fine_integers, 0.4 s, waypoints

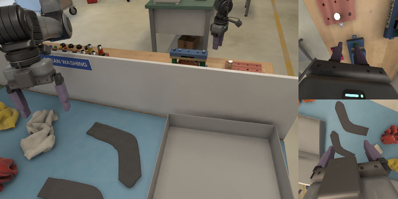R 598 -221 386, 24 0 -97, 0 -100 0, 94. L 53 500 173, 0 0 -100, 65 -76 0, 37. Base. Camera 1017 15 727, -75 6 -66, 16 98 -9
59796,-22116,38583,-31176,-16,-3846,9400,5347,49990,17331,29471,10783,-52,3672,0,0,0

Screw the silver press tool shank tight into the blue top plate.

59787,-22140,38594,-31177,-15,-3847,9400,6348,55385,15528,23982,20349,-66,3672,5,7,-4
